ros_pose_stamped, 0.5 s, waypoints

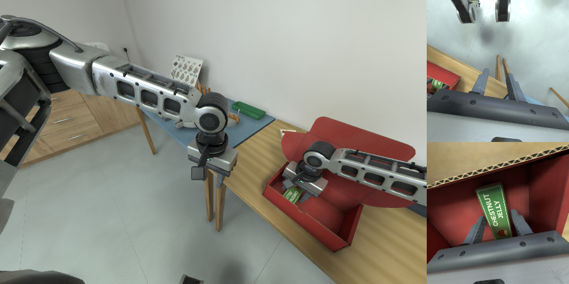R 464 -201 778, 6 -4 -100, 57 82 0, 56. L 352 79 922, 0 0 -100, 26 96 0, 38. Base. Camera 123 20 1260, 74 18 -64, 24 -97 0
right_pose: {position: {x: 0.4642, y: -0.2013, z: 0.7782}, orientation: {x: 0.299, y: 0.954, z: -0.010, w: 0.033}}
right_gripper: {position: 0.0564}
left_pose: {position: {x: 0.3521, y: 0.0792, z: 0.9222}, orientation: {x: -0.133, y: -0.991, z: -0.001, w: 0.003}}
left_gripper: {position: 0.0384}
base: {forward: 0.0000, left: 0.0000, turn_left: 0.000}

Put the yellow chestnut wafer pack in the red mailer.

right_pose: {position: {x: 0.4640, y: -0.2013, z: 0.8331}, orientation: {x: 0.295, y: 0.955, z: -0.010, w: 0.032}}
left_pose: {position: {x: 0.3523, y: 0.0792, z: 0.9220}, orientation: {x: -0.133, y: -0.991, z: -0.001, w: 0.002}}
